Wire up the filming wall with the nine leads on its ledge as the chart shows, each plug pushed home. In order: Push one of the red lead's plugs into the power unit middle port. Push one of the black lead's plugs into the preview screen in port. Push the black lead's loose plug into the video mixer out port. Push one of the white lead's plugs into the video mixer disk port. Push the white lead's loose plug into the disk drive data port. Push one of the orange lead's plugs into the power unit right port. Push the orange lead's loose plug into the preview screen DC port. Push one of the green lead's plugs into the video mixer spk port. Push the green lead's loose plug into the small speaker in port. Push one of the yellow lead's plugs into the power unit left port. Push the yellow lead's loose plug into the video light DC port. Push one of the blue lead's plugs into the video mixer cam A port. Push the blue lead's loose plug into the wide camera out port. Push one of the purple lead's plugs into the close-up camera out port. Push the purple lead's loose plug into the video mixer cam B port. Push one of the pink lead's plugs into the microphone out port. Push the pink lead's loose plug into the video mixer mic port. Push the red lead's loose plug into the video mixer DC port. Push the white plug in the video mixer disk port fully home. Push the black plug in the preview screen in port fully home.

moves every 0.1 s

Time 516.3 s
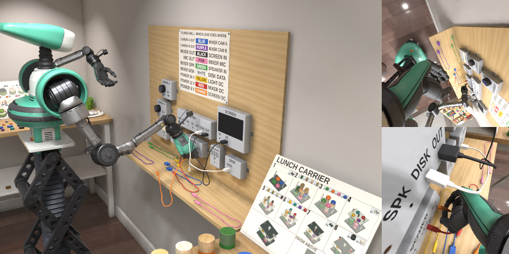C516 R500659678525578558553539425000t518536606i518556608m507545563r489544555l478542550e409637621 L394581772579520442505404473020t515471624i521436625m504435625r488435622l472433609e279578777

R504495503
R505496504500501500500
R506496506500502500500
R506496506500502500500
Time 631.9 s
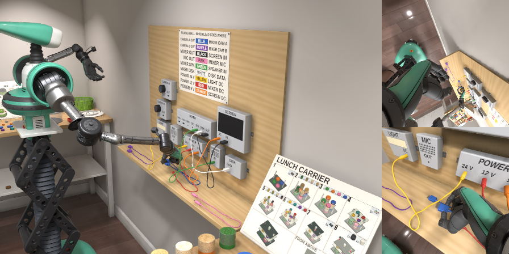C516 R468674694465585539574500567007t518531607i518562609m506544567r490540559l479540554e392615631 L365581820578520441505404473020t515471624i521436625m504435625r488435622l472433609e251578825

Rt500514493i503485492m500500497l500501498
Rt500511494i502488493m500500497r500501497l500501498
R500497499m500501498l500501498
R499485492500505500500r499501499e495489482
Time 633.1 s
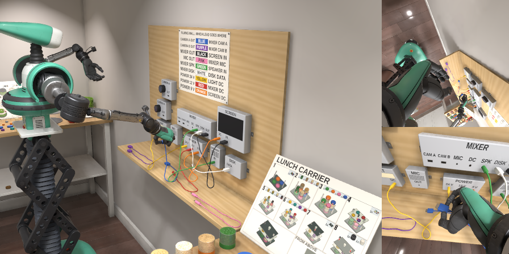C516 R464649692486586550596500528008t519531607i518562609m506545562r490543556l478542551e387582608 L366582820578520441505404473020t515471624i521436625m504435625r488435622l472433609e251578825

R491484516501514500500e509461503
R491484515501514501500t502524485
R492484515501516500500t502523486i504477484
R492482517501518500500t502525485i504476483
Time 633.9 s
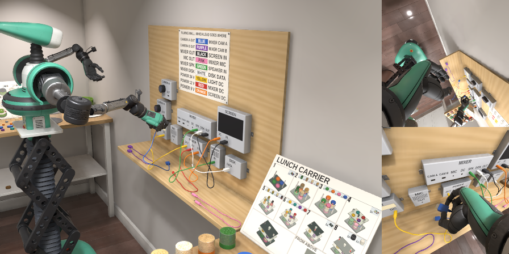C516 R458635706511585552598498482008t518531607i519562609m506545562r490543556l478542551e389590611 L366582820578520441505404473020t515471624i521436625m504435625r488435622l472433609e251578825

R490480520500519500500e512548532
R490482520500519500500e516541539
R494484517500519500500e517533541
R498489511499519500500e515525539
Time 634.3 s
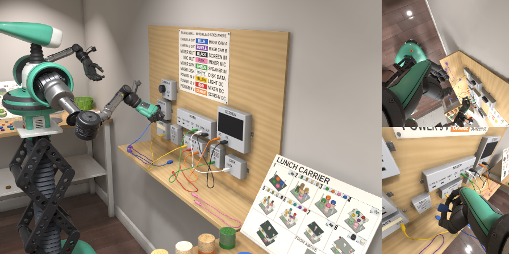C516 R454625715527584546588498453008t518531607i519562609m506545562r490543556l478542551e394608625 L366581820578520441505404473020t515471624i521436625m504435625r488435622l472433609e251578825

R503494503499519501500e512517533
R509499496499519501500e509511526
R514505490500519500500t502522487i504478485e507508520
R518507488500519500500t502520488i504480487e506506517
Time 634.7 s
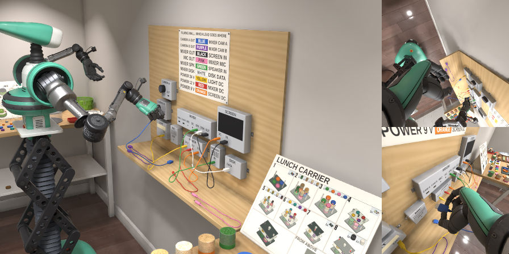C516 R458624713539585537572498430008t518531607i518562609m506545562r490543556l478542551e398613636 L366582820578520441505404473020t515471624i521436625m504435625r488435622l472433609e251578825

R523510493499516500500t501516492i502484491m500500499r500501499l500500499
R529511501499511500500t501512494i503487493
R529512508500506500500
R526510511500503500500t501515492i503485491m500500501l501500501
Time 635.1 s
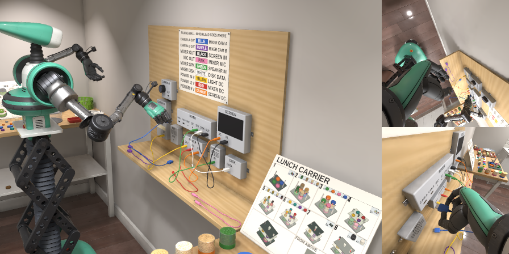C516 R469629713544585529558497419008t519531607i519562609m506545561r490544555l478542550e401615645 L366581820578520441505404473020t515471624i521436625m504435625r488435622l472433609e251578825

R517507509t501518491i502482489r500499501
Rt502520489i504480487
Rt502521488i504479486
Rt502517491i502483489m500500499r499500499
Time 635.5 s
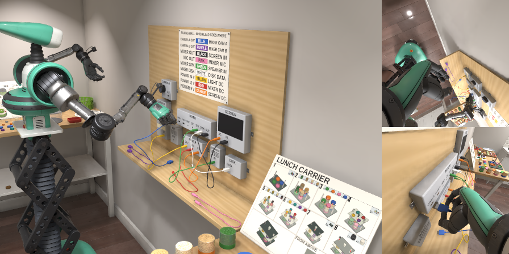C516 R474631715544585528557497418008t519531607i518562609m506545563r490543556l478542551e402615649 L366582820578520441505404473020t515471624i521436625m504435625r488435622l472433609e251578825

Rt501512494i503487493l500500499
hold
hold
Ri501487493m500500501l500500501
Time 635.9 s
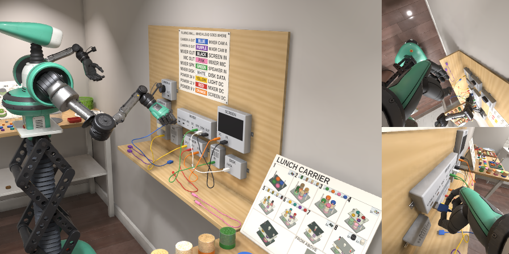C516 R474631715544585528558497418008t519531607i520562609m506545562r489543555l478542550e402615649 L366582820578520441505404473020t515471624i521436625m504435625r488435622l472433609e251578825

hold
hold
hold
hold
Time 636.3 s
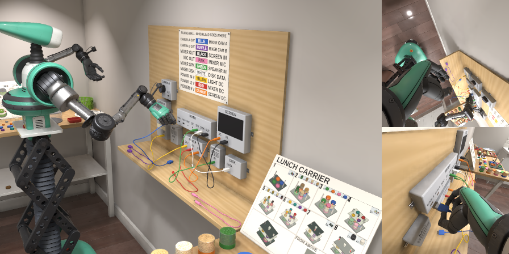C516 R474631715544585528558497418008t519531607i518562609m506545563r489543555l477542551e402615649 L366581820578520441505404473020t515471624i521436625m504435625r488435622l472433609e251578825

hold
hold
hold
hold
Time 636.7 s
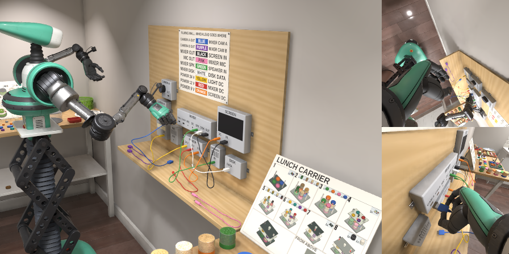C516 R474631715544585528558497418008t519531607i518562609m506545563r489543555l477542551e402615649 L366581820578520441505404473020t515471624i521436625m504435625r488435622l472433609e251578825

hold
hold
R504500501499499500500
R508500503498498500500
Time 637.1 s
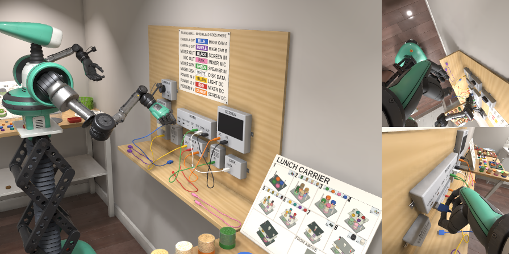C516 R474631715544585528558497419008t519531607i518562609m506545563r489543555l477542551e402615649 L366581820578520441505404473020t515471624i521436625m504435625r488435622l472433609e251578825

R508500503
R506500503499499500500
R505500503
R504499502
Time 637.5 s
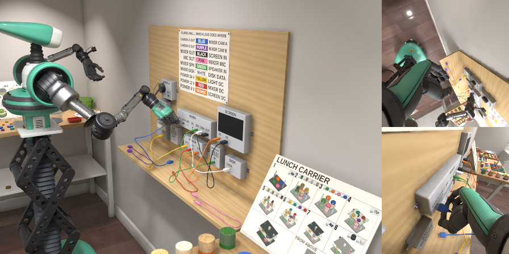C516 R477631717544586527559495420008t519531607i518562609m506545563r489543555l477542551e403615651 L366582820578520441505404473020t515471624i521436625m504435625r488435622l472433609e251578825

R503499501500500500500
Rt501515492i503485491r500500501
Rt502517491i504483489
Rt502519490i504481488
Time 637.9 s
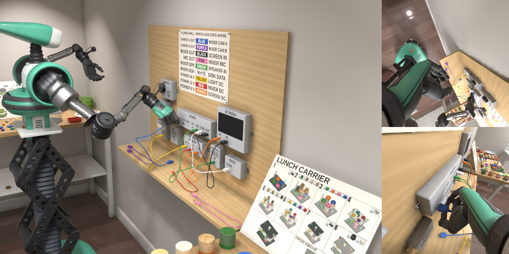C516 R477631717544586527560495420008t518531607i518562609m506545563r489543556l477542551e403615652 L365581819578520441505404473020t515471624i521436625m504435625r488435622l472433609e251578825

Rt502522488i505479486
Rt503525485i506476483
R502500502500501500500
R503500503500502500500
